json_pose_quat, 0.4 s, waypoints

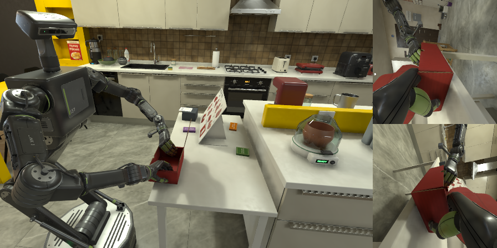R 501 -89 769, 62 22 -75, -8 97 22, 7, tips 15 37 123, 21 58 123, 4 58 125, -13 59 121, -29 61 110. L 505 119 764, 67 -26 -69, 19 96 -18, 4, tips 10 -33 123, 19 -51 124, 3 -52 124, -13 -53 122, -27 -57 109. Base. Camera 630 -802 1394, -5 90 -43, 100 7 2
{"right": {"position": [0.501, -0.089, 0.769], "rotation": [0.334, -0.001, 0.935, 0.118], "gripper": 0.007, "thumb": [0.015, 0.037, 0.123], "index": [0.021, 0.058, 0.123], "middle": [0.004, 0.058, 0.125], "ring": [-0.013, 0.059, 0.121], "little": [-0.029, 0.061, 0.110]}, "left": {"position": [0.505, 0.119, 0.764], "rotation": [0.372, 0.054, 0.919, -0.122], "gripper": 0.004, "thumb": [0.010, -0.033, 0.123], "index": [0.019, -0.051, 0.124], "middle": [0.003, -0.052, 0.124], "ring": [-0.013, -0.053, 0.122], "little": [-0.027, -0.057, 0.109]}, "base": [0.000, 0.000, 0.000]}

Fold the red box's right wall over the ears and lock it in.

{"right": {"position": [0.500, -0.088, 0.747], "rotation": [0.327, -0.007, 0.940, 0.100], "gripper": 0.000, "thumb": [0.017, 0.043, 0.121], "index": [0.021, 0.059, 0.123], "middle": [0.004, 0.057, 0.124], "ring": [-0.012, 0.057, 0.120], "little": [-0.027, 0.058, 0.109]}, "left": {"position": [0.501, 0.118, 0.748], "rotation": [0.383, 0.062, 0.913, -0.124], "gripper": 0.000, "thumb": [0.019, -0.066, 0.108], "index": [0.019, -0.036, 0.117], "middle": [0.004, -0.044, 0.120], "ring": [-0.012, -0.048, 0.119], "little": [-0.027, -0.055, 0.109]}}
